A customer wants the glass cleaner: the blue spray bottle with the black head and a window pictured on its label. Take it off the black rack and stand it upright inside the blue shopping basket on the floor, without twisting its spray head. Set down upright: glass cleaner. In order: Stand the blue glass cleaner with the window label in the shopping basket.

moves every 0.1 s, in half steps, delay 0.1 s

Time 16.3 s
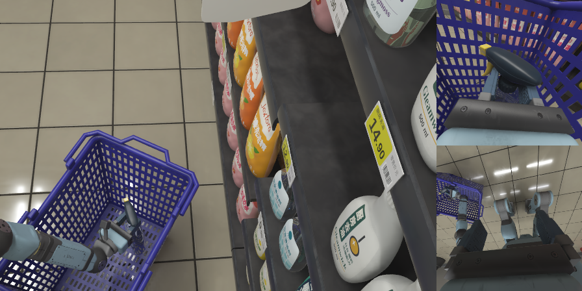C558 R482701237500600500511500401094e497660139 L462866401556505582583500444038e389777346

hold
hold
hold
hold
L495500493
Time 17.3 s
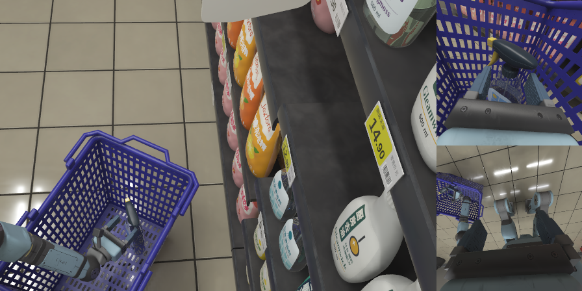C558 R482701237500600500511500401094e497660139 L456866394556506582583500444064e384776347

L478464473
L489442492
L496420507
L501406516503500499512e474428563
L505398521
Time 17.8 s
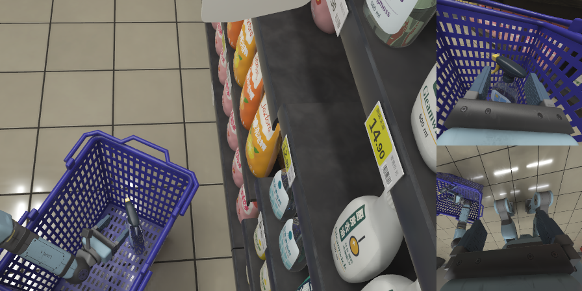C558 R482701237500600500511500401094e497660139 L452851390556506582583500444064e372767357

L507396522500500500525
L507396522
L505396521500500500505
L506396519
L506396519e506404544
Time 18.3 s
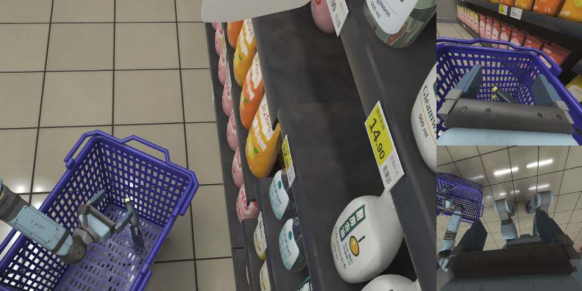C558 R482701237500600500511500401094e497660139 L453822395556506583583500444094e368743372

L505406516
L504420513
L503444511
L501464507
R500500500 L501484503
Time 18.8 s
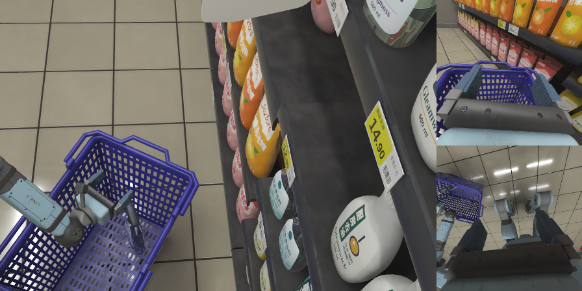C558 R482701237500600500511500401094e497661139 L454801399556506582583500444094e369721381

L502494501
L500500500
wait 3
L500502500
L499502502
L499502502
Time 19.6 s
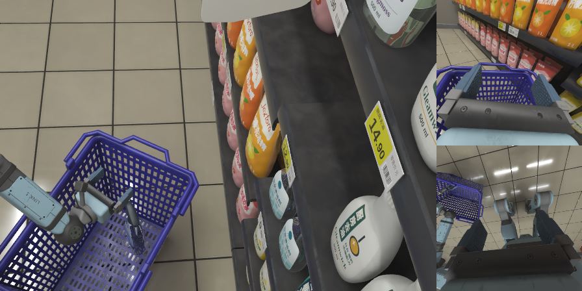C558 R482701237500600500511500401094e497661139 L454799399556506583583500444094e370718382

hold
hold
hold
hold
hold
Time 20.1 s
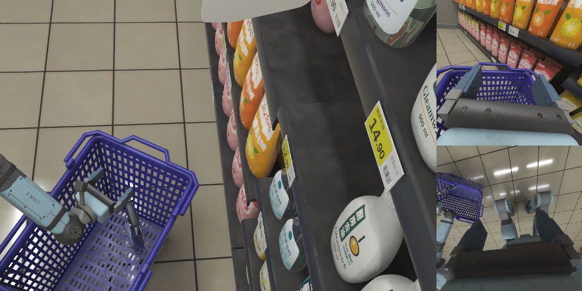C558 R482701237500600500511500401094e497661139 L454799399556506583583500444094e370718382

hold
hold
hold
hold
hold
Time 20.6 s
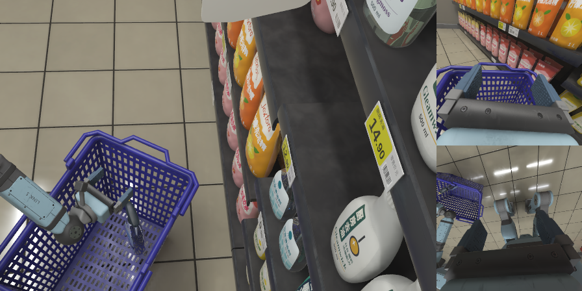C558 R482701237500600500511500401094e497661139 L454799399556506583583500444094e370718382

done
